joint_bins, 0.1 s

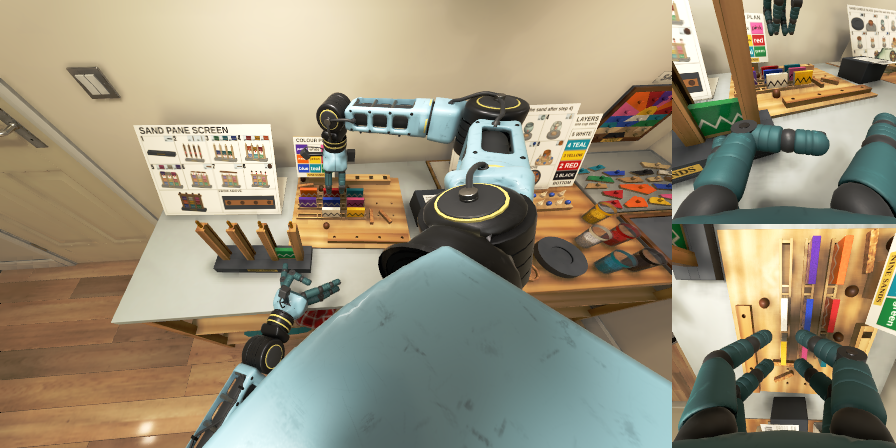R joints 60 80 -70 101 -94 83 -112, 422 -417 163, -4 4 -100, 67 -74 -5, 23, tips 19 -20 131, 19 20 131, -19 19 131, -19 -20 131. L joints 12 16 -74 90 50 2 57, 323 -188 67, 36 -92 -18, -93 -36 0, 54, tips 19 92 115, 19 22 85, -19 -72 129, -19 92 115. Torso joints 771. Base. Head -49 55. Camera 100 -56 660, 38 -42 -82, -75 -66 0

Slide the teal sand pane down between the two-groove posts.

124 124 127 110 131 123 113 52 128 128 128 128 128 128 128 128 128 128 128 128 128 128 128 128 128 128 128 124 128 128 128 128 128 128 128 128 128 128 128 128 128 128 128 128 128 128
